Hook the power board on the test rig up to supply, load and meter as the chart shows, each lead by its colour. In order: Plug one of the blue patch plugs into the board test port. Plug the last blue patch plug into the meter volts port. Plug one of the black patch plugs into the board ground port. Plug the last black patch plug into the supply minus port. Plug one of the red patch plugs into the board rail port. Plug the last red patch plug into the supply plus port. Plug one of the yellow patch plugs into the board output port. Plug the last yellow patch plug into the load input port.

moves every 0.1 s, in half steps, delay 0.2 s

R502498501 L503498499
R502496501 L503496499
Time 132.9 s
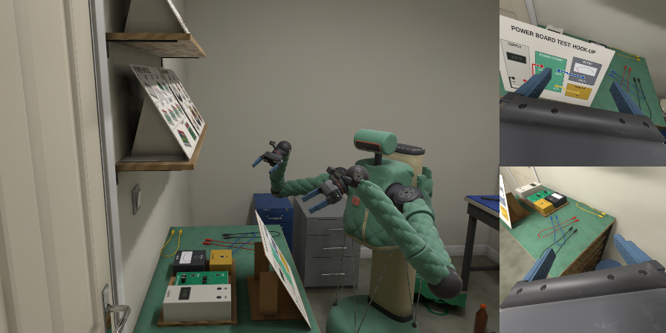C513 R515626787436544437425483564110e553691910 L550618605414550496493496600110e678683578

R503490499e498492499 L503490499e494496501
R503484499e498486499 L502484501e494490501
R503478502e500480500 L503478502e496484502
R503472502e500474500 L504472501e496478502
R503464499e498466499 L503464499e496470502
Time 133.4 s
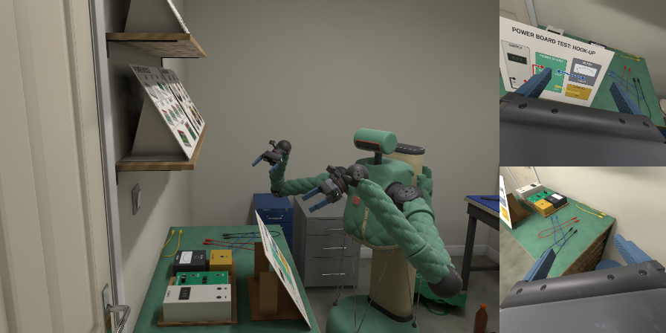C513 R515624787436544437425483564110e553688910 L550616605414550496493496600110e678680578

R503458499e498460499 L503458499e496464502
R502452501e498454499 L503452499e494460501
R503446502e497448501 L503448499e492456502
R504442501e494442501 L502444501e490454501
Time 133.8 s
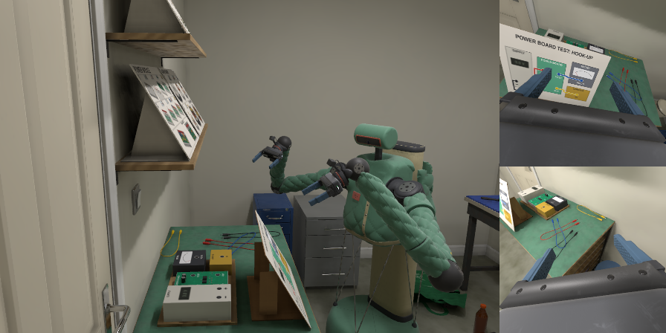C513 R515616787437544437425483564110e552679910 L550609605414550496493496600110e678672578

R503446499e496446502 L502446501e490454501
R502454501e498456499 L503454502e494460501
R502458501e498460499 L503458499e494464501
R502458501e498462499 L503458499e494466501
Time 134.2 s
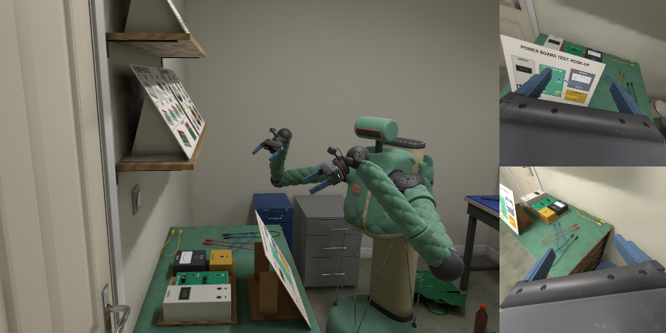C513 R515605787437544437425483564110e552668910 L550598605414551496493496600110e677662577

R503458499e498460499 L503458499e493466503
R504456501e498458499 L503454502e494462501
R503456502e498458499 L503456502e494462501
R503460502e498462499 L504460501e494466501
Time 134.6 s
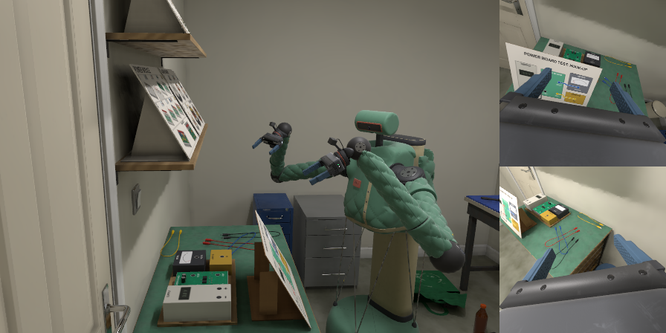C513 R515597787437544437425483564110e552659911 L550589605414551496493496600110e677653577

R502462501e498464499 L503462499e496468502
R503462499e499464497 L503462499e496468502
R503454499e498456499 L503456499e493462503
R504454501e498456499 L503454499e494460501
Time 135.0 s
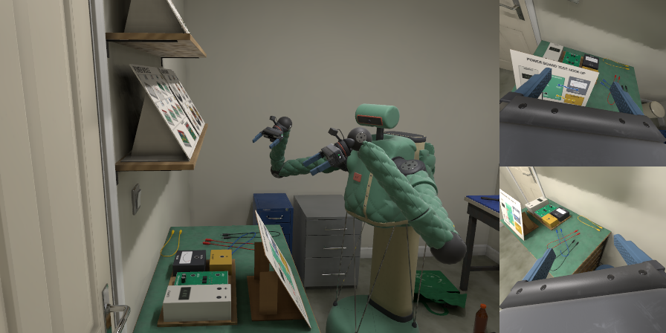C513 R515589787437544437425483564110e552652910 L550581605414551496493496600110e677645577

R503456502e498458499 L502456501e494462501
R503458502e498460499 L503458502e493464503
R502456501e498458499 L504456501e493464503
R503458499e498460499 L503458499e494464501
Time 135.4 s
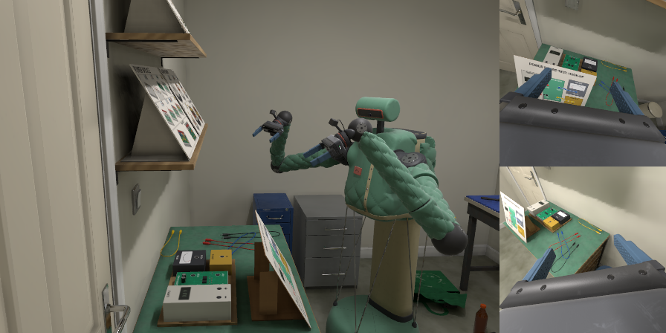C513 R515580787437544437425483564110e552643910 L550572605414550496493496600110e677636577

R503458499e498458499 L503458499e494464501
R504458501e498458499 L503458499e493464503
R503456502e498458499 L503456499e493462503
R503456502e498460499 L504456501e494462501
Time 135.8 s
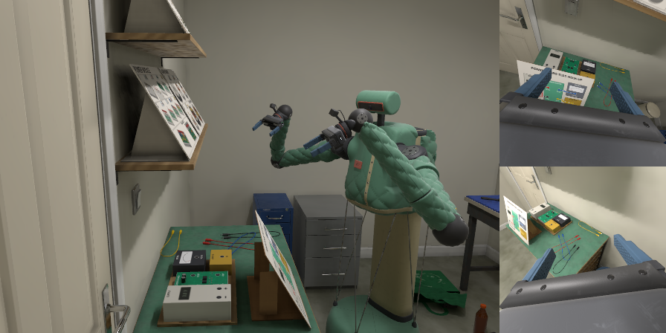C513 R515571787437544437425483564110e552634910 L550564605414551496493496600110e677627577

R502458501e498460499 L504458501e494464501
R503460499e498460499 L502460501e493466503
R503456499e498456499 L502456501e492462502
R504452501e498452499 L503452499e492460502
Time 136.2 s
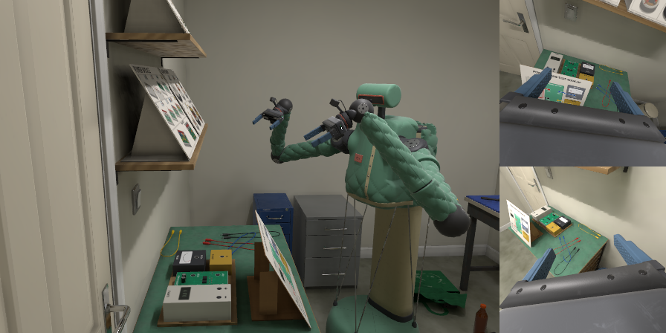C513 R515563787437544437425483564110e552626910 L550555605414551496493496600110e677619577

R503452502e498454499 L504452501e493460503
R503454502e498456499 L504454501e494460501
R504454501e498456499 L504454501e494460501
R504454501e498454499 L503454499e492460502
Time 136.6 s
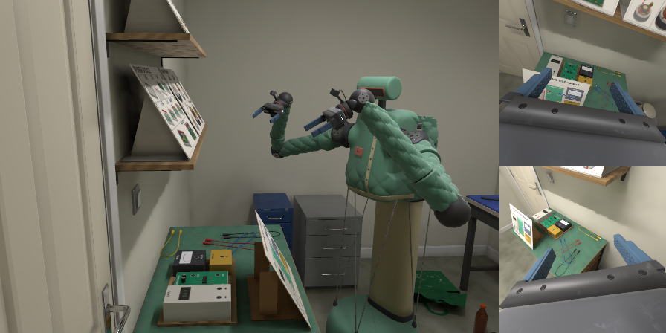C513 R515553787437544437425483564110e552616910 L550546605414551496493496600110e677609577

R502452501e498452499 L503452499e492458502
R502454501e498454499 L503454499e492460502
R504454501e497456498 L504454501e493460503
R504456501e497458498 L503456502e493462503
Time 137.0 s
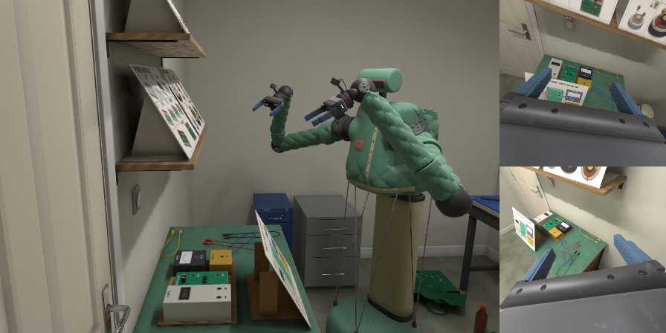C513 R515544787437544437425483564110e552607911 L550536605414551496493496600110e677600577

R504454501e498456499 L504454501e492462502
R502452501e498454499 L503452499e492460502
R503456502e499458497 L503456499e496460502
R504462501e501466496 L504462501e499464502
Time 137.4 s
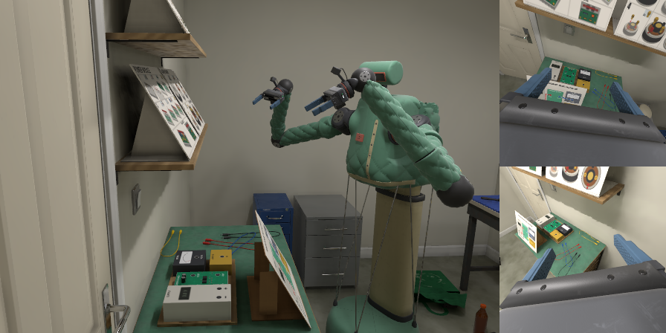C513 R515535787437544437425483564110e552598910 L550527605414551496493496600110e677591577

R504470501e501472496 L504470501e498472503
R503474499e499476497 L503474499e494478501
R503482499e498482499 L503482499e490488501
R503488502 Le492496502
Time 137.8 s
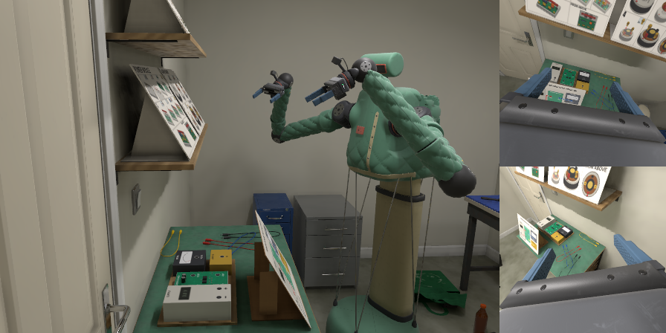C513 R515528787437544437425483564110e553592910 L550520605414550496493496600110e678584578

hold
hold
hold
R504496501
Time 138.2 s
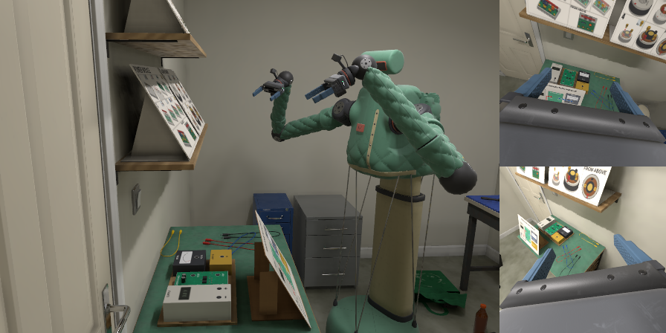C513 R515526787437544437425483564110e553591910 L550519605414551496493496600110e678583578

R505500496500498500500
R507502493500494500500e500498500
R509506489500490500500e503500502
R511510486501486498500e505502503
R512512482501484498500e503504502
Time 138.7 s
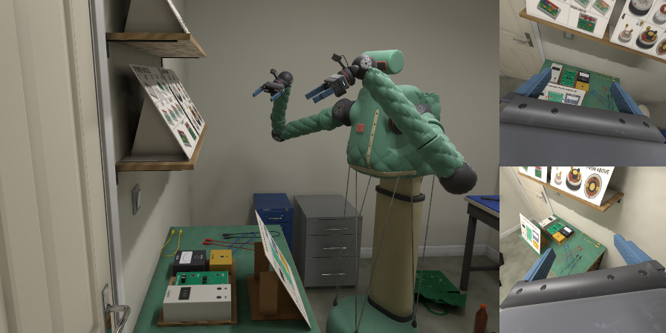C513 R516527785439544434422483561110e553591910 L550519605414551496493496600110e678583578

R514514478500480500500e507506504
R518518476498478499500e510508507
R521518475497476498500e511508505
R525518473497474498500e509510504
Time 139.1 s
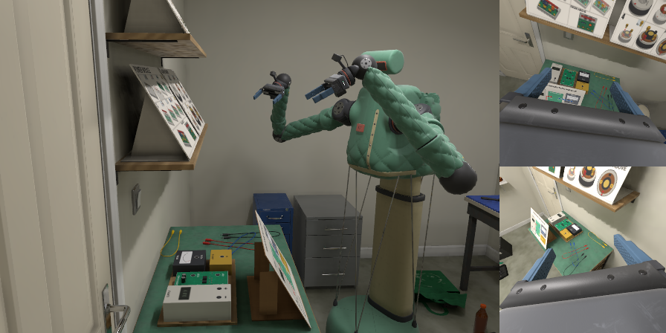C513 R518531781449545426414484549110e555593911 L550519605414551496493496600110e678583578

R526520471494472498500e513510506
R527518470489470498500e516512508
R527516473488470497500e518512509
R529514474485470497500e520512510
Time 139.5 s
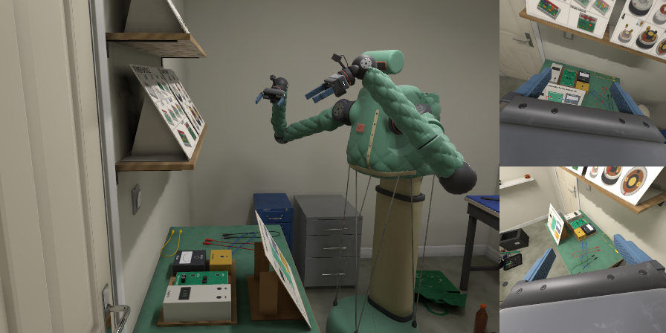C513 R522536774466542416406487531110e559596913 L550518605414551496493496600110e678583578

R527510477482472498500e521512511
R525506480478474497500e522512510
R521502483473476497500e524512511
R516502487472478496500e524510511
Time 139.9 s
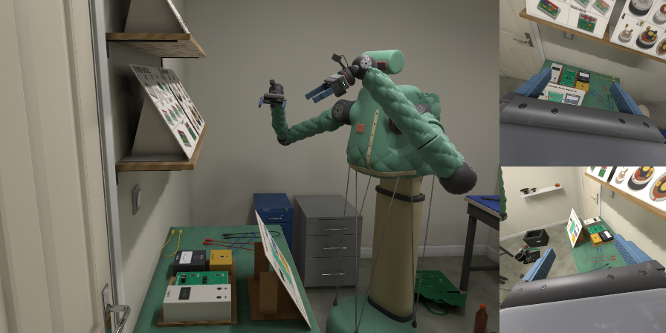C513 R527539769485531406401492513110e564599915 L550518605414550496493496600110e678583578

R508498491470484495500e525508514
R499496494467490495500e526508512
R490496501466494494500e527508513
R480496506465500492500e527508513
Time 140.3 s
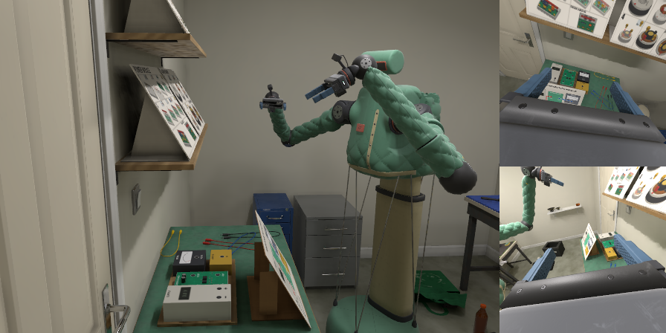C513 R529539766498510400400496502110e571602919 L550518605414551496493496600110e678583578

R469500511466508490500e529506514
R457506518468514491500e531506515
R448514526470520490500e531504515
R438524529473526487500e531504515
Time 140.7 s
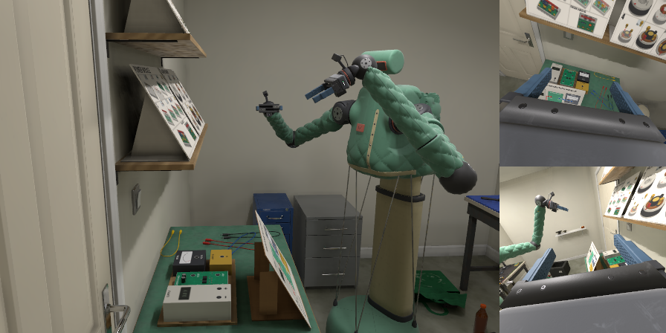C513 R522540769493485401400503506110e579604922 L550518605414551496493496600110e678583578

R430534533478530486500e528500516
R426548540484534485500e530498517
R422562547489540481500e531498515
R424574551494542480500e529496514
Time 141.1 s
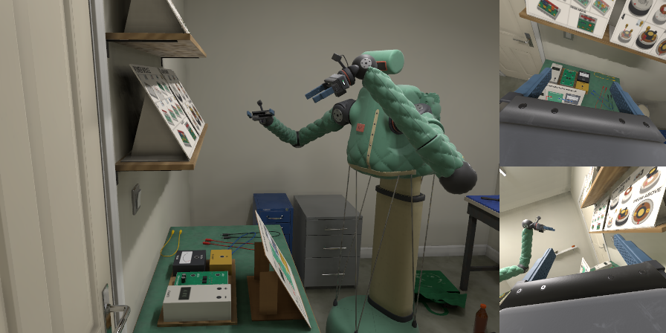C513 R506548776471471409405516526110e588605926 L550518605414550496493496600110e678583578

R428586556501540479500e526492515
R433598559507540478500e525490516
R432620568513546473500e527486517
R445628569517542473500e526488515
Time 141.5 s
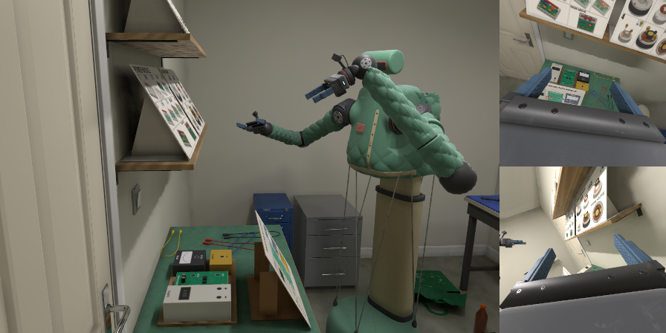C513 R490566788442477422420529552110e596604930 L550518605414550496493496600110e678583578

R459628571521538471500e525486516
R470630571524534470500e520484513
R485632571527530470500e518484512
R496630572530526469500e515484510
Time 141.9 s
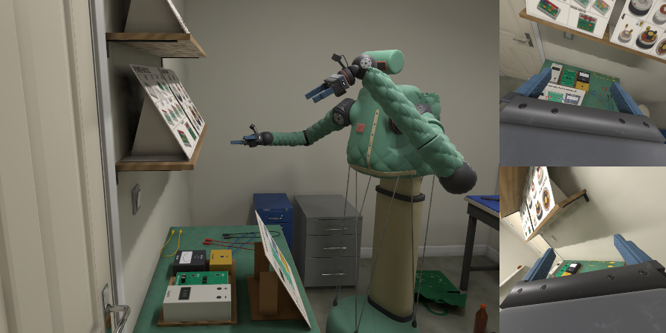C513 R480594803420502441444534576110e604602934 L550518605414551496493496600110e678583578

R506628571532524469500e514484511
R517624569532520469500e511480512
R527614565530516469500e510480511
R532604564527514470500e508480510
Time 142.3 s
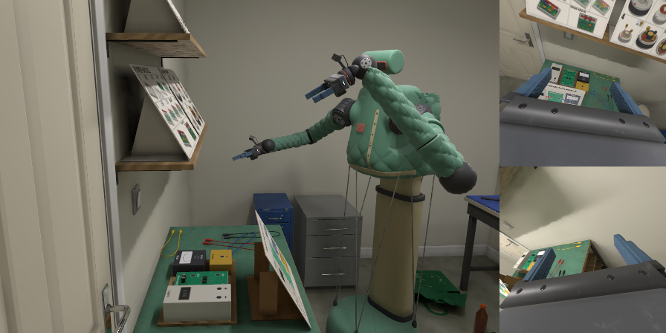C513 R481622818415532459466525590110e610600937 L550518605414550496493496600110e678583578

R537596560527510470500e505480508
R541588555526508471500e502482508
R542578549524506475500e500484507
R541566543521504475500e498486506
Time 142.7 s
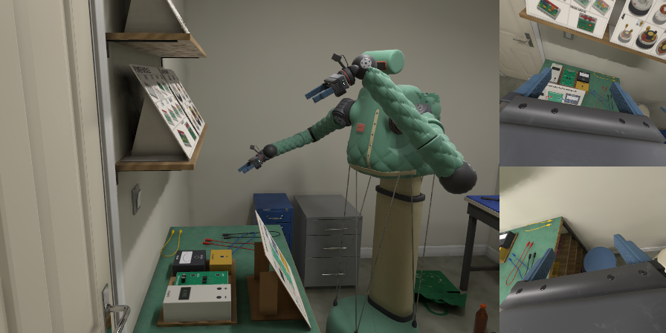C513 R488644831422556474477513596110e615596939 L550518605414550496493496600110e678583578

R540556538517502478500e497484505 L503496499
R538548534515502481500e497486505
R532536528513502484500e496492502
R526526522510500488500e492490502
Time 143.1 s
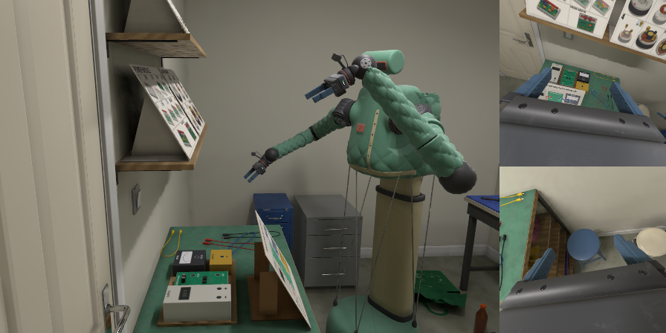C513 R496657839431571484481504598110e618594940 L550518605414551496493496600110e678583578

R521518516507500490500e490492501
R513510509504500493500e488496500
Re487498498
hold
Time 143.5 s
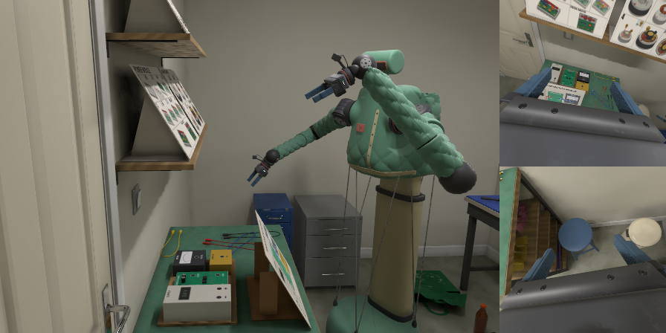C513 R500662843437577488481500598110e619593941 L550518605414551496493496600110e678583578

R503498499
hold
hold
hold
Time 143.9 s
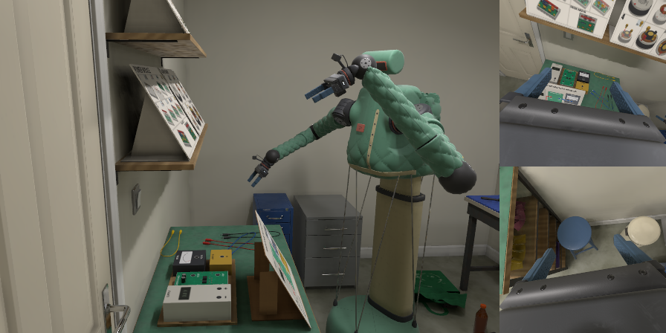C513 R500662843437577488481500598110e619593941 L550518605414551496493496600110e678583578

R504494501
R504492501
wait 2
R503496499
hold
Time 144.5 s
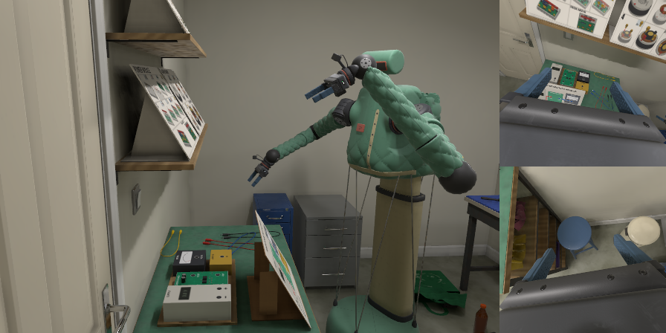C513 R501662843437577488481500598110e619593941 L550518605414551496493496600110e678583578

hold
B502503499
B506508498
B510514497
B513519495
B517525493
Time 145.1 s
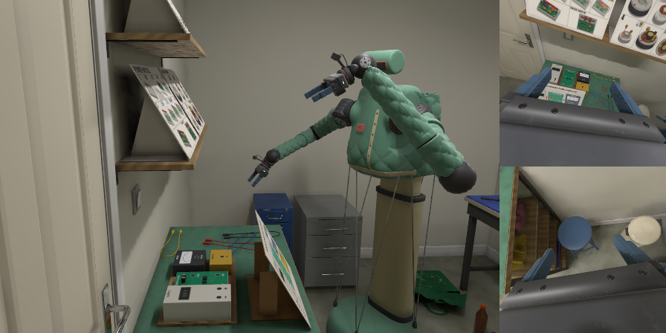C513 R501662841437577488481500598110e619593937 L549518603414551496493496600110e676583574

B521531492
B525536491
B528540490
B531544489
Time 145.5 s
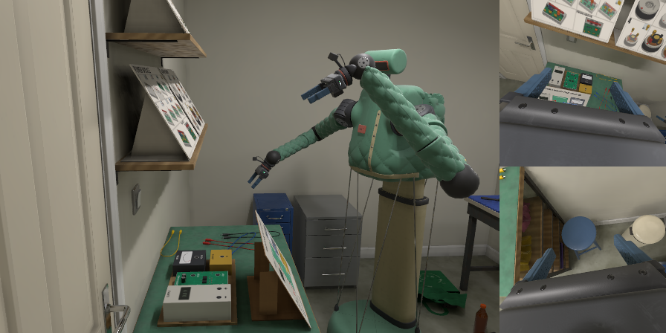C513 R501662829437577490484500599110e621593923 L543518589414551498496496600110e670583559

B535549488
B536551487
B538555486
B540557486
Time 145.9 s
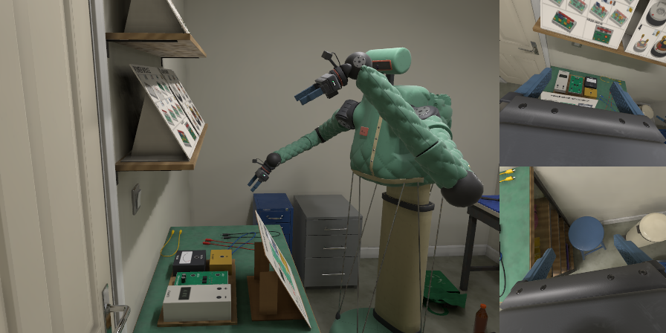C513 R499662811436577492487500599110e623593901 L533518570414551501499496600110e659583535

B542559485
B543560485
B543560485
B542560485
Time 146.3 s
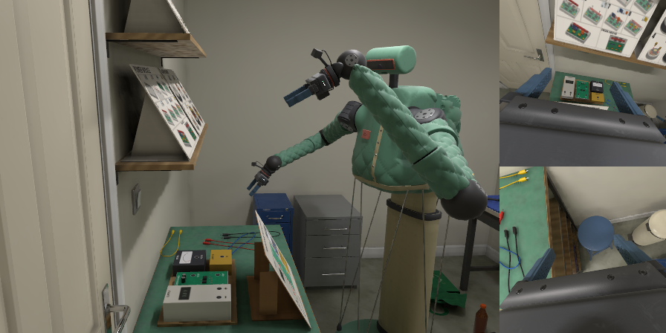C513 R497662789436577495492500600110e625593873 L521518547414551505504496600110e644583506

B542560485
B541559485
B541558485
B538554486
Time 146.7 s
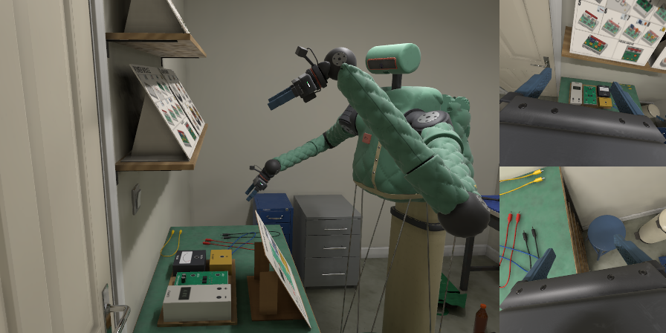C513 R494662766436577498496500600110e626593845 L507518523414550509508496600110e628583477

B536551487
B534548488
B532545489
B529541490
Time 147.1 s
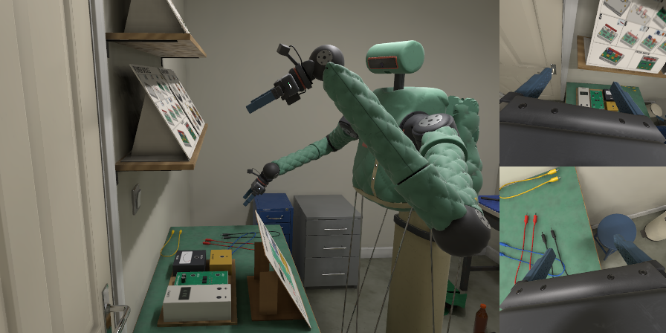C513 R491662746436577500500500600110e625593820 L493518503415550513512496599110e613583452

B526537491
B521531492
B518526493
B514520495
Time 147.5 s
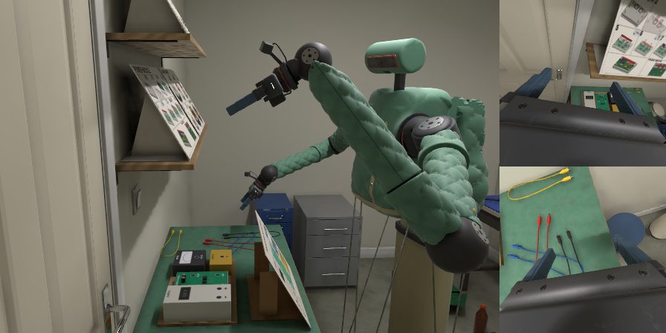C513 R487662732436577502503500600110e625593802 L483519489415551515515495599110e602583435

B510514496
B506508498
hold
hold
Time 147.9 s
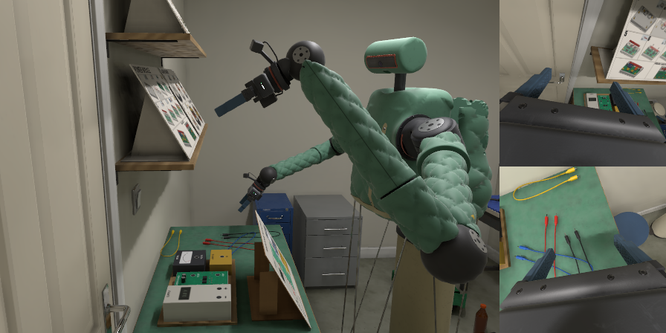C513 R486662727436577503504500600110e624593795 L479519483415550516516496599110e597583428

hold
hold
hold
hold
